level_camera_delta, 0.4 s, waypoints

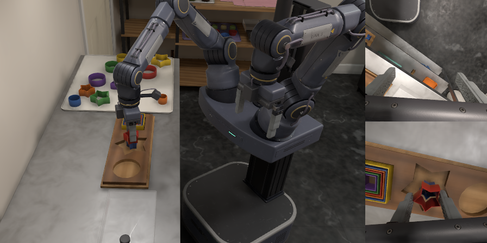R -139 764 954, 0 100 0, 31 0 -95, 46. L 208 542 747, 0 100 0, 54 0 -84, 110. Base. Camera 833, 3 60 80, 100 -4 0

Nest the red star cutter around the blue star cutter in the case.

R500523500500500500495 L500500500500500500500 B500500500
